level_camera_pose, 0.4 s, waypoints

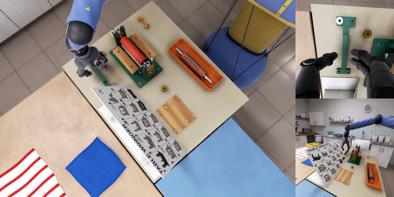R -283 1038 417, 1 100 1, 78 -1 63, 38, tips 0 -33 177, 15 27 178, -15 28 178. Base. Camera 1107, -3 97 25, 100 3 0
R429759354501600501578499563038t500500500i500500500m500500500 B500500500

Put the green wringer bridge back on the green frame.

R429763354500600500577500563035t500503500i500501500
